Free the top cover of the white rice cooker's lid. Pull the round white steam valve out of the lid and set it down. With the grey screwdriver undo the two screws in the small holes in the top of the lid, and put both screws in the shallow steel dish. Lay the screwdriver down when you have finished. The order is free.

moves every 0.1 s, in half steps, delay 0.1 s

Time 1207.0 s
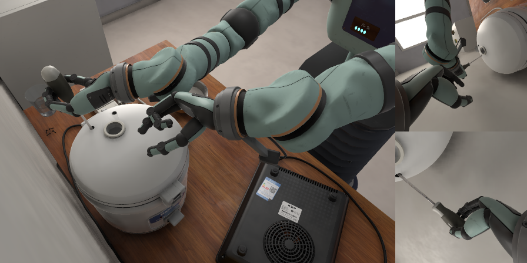C553 R439596346417511555446512417023t512520605i520555605m505555605e524605402 L483588312419547464541500409015t513480604i513441605m505463562e595554328

R511500519495466502500
R509502518495464502500
R508502515495464502500
R508502515495464502500
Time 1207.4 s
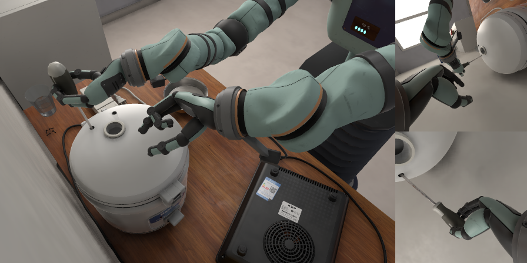C553 R441596348406512532469508405023t512520605i520556606m505556605e520619413 L483588312419547464541500409015t513480604i513441605m505463562e595554328

R508502515496464503500
R506502514496462503500
R506504514496462503500
R506502514496462503500
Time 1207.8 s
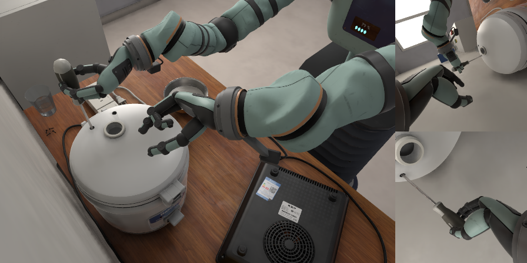C553 R443596350401510505495504400023t512520605i520556606m505556605e516625426 L483588312419547464541500409015t513480604i513441605m505463562e595554328

R503502512497462501500
R500502509500462500500
R499502506502462501500
R499502506501462498500
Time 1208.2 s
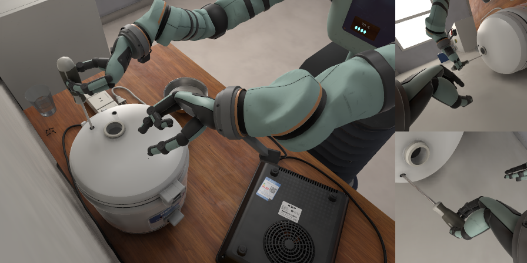C553 R444596351403508477523502403023t513520605i520556606m505556605e510623441 L483588312419547464541500409015t513480604i513441605m505463562e595554328

R498502508501462498500
R497502510501462498500
R496502509501464498500
R497502507501464498500
